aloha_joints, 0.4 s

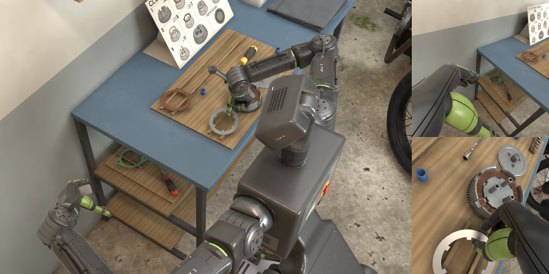R joints 81 72 -97 122 65 -89 144, 387 -336 47, 9 34 -94, 2 -94 -34, 0, tips 15 39 124, 17 55 125, 6 44 73, -10 40 64, -22 39 58. L joints -16 104 19 101 146 -55 -5, 424 305 283, -21 -61 -77, -94 33 -1, 96, tips 15 12 123, 21 -106 124, 4 -106 125, -13 -107 122, -28 -104 102. Torso joints 389. Base. Camera -203 755 1434, 34 -53 -78, -84 -55 1
[-0.285, 1.812, 0.330, 1.761, 2.550, -0.964, -0.083, 1.00, 0.015, 0.012, 0.123, 0.021, -0.106, 0.124, 0.004, -0.106, 0.125, -0.013, -0.107, 0.122, -0.028, -0.104, 0.102, 1.422, 1.252, -1.698, 2.122, 1.134, -1.551, 2.520, 0.00, 0.015, 0.039, 0.124, 0.017, 0.055, 0.125, 0.006, 0.044, 0.073, -0.010, 0.040, 0.064, -0.022, 0.039, 0.058, 0.389, 0.000, 0.000, 0.000]

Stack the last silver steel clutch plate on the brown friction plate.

[-0.285, 1.813, 0.330, 1.761, 2.550, -0.964, -0.083, 1.00, 0.015, 0.012, 0.123, 0.021, -0.106, 0.124, 0.004, -0.106, 0.125, -0.013, -0.107, 0.122, -0.028, -0.104, 0.102, 1.429, 1.357, -1.619, 2.019, 1.424, -1.401, 2.248, 0.00, 0.015, 0.035, 0.124, 0.015, 0.060, 0.125, 0.006, 0.044, 0.074, -0.010, 0.040, 0.066, -0.021, 0.039, 0.059, 0.389, 0.000, 0.000, 0.000]
